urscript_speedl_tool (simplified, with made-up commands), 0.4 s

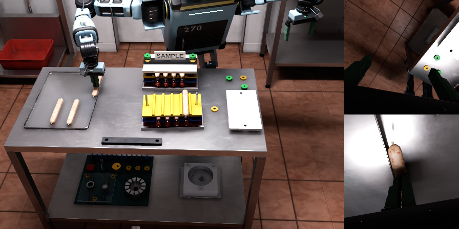R -415 1193 1493, 0 100 1, -100 0 6, 4. L 534 937 1487, 0 100 -1, -96 0 -29, 110. Base. Camera 1228, -2 69 73, 100 3 0

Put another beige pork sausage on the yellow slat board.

right: speedl(in_tool([0.000, 0.034, 0.001, 0.00, 0.00, 0.00]), a=5)
right: rq_move(239)
left: speedl(in_tool([0.000, 0.000, 0.000, 0.00, 0.00, 0.00]), a=5)
left: rq_move(0)
set_base([0.000, 0.000, 0.000])
